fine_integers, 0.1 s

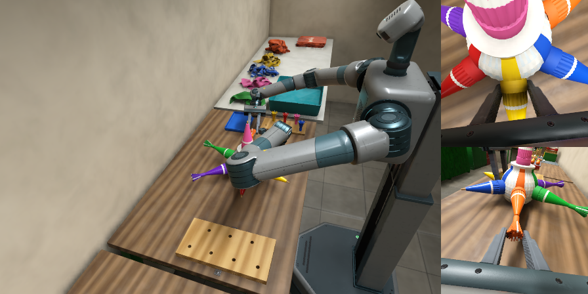R 602 -273 68, -14 87 -47, 99 16 0, 37. L 465 44 66, 25 -7 -97, -31 -95 -1, 56. Base. Camera 285 1012 930, 31 -75 -59, -94 -34 -5
60199,-27319,6833,-14059,-16601,-8517,3668,46521,4373,6613,30442,-4872,4039,5558,0,0,0

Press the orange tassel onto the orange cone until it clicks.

60116,-26815,6800,-14053,-16587,-8515,4368,46443,4350,6630,30365,-4867,4008,4918,3,-8,1
